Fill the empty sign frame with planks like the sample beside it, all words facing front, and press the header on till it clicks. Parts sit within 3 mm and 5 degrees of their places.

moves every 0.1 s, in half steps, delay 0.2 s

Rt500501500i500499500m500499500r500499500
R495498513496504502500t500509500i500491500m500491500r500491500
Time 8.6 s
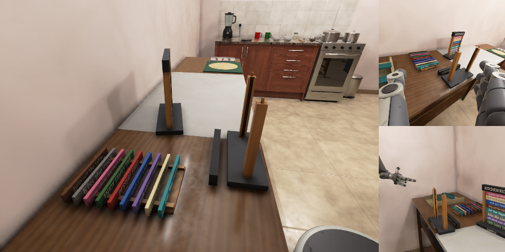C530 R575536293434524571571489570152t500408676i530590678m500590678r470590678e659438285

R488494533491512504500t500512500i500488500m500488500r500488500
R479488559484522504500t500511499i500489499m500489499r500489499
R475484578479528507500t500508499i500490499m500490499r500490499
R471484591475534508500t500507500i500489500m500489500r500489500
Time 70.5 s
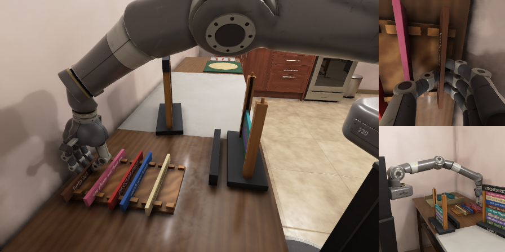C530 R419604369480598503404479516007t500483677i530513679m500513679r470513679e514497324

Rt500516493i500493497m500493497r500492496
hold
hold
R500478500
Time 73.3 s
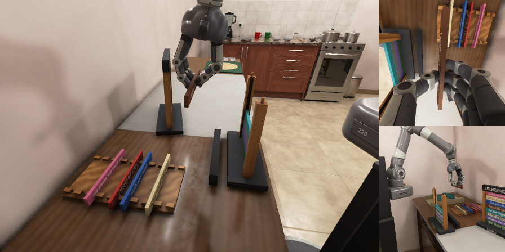C530 R509536385483598507403482515005t500484676i530513678m500513677r470512678e580419318

R546482511e562486527
R536486509e567490545
R538488509e585494567
R544488509e595502577
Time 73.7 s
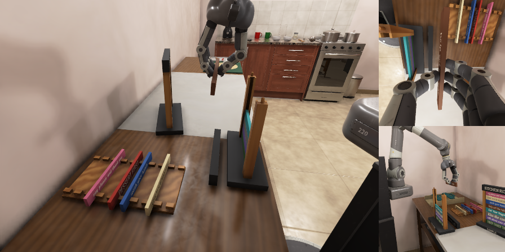C530 R520531387484598508403483515005t500484676i530513678m500513677r470512678e598415326

R558490513500502498500e603510570
R570492513502500496500e601514552
R572496513
R566500511e560510501
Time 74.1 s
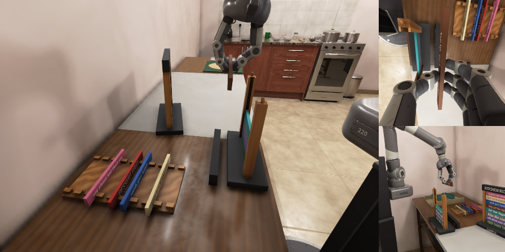C530 R533529390485599508402484515005t500484676i530513678m500513677r470512678e621417341

R560504511e534502475
R552510509e515498464
R540520507500502498500e498496470
R526522504e490496482
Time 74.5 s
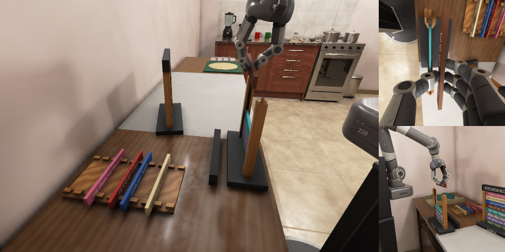C530 R547530393485599508402484515005t500484676i530513678m500513677r470512678e631418338

R512512502500500498500
hold
R500500500
hold
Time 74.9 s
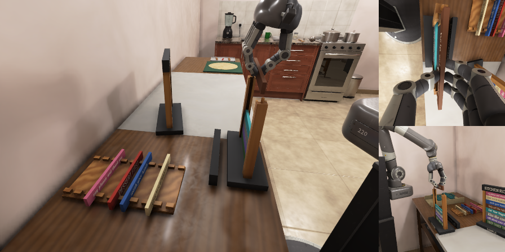C530 R550533393486599509402485515005t500484676i530513678m500513677r470512678e630418336

R498506500500500498500
R500516500500500496500e462490489
R500524500498500496500e452490485
R498522498
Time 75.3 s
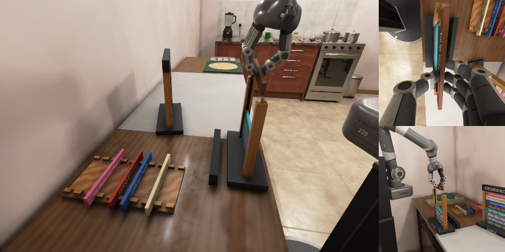C530 R550534393487599509402486515005t500484676i530513678m500513677r470512678e626416335

R500516498
R502510496
R500506494
R498502496
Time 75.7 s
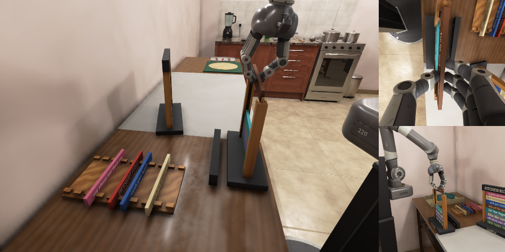C530 R550538393488599508402487515005t500484676i530513678m500513677r470512678e621416334

R500504498498500500500
R500508498494500500500
R498510500492500500500
R500512500492500502500
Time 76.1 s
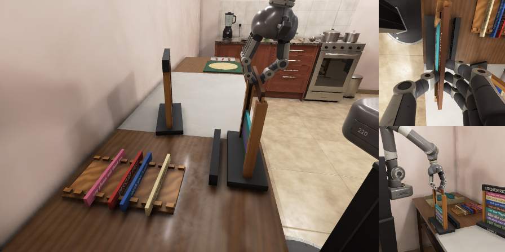C530 R550539393488599506402487515005t500484676i530513678m500513677r470512678e619416334

R500518500494500502500
R500526500496500500500
R500538500498500500500
R500552500
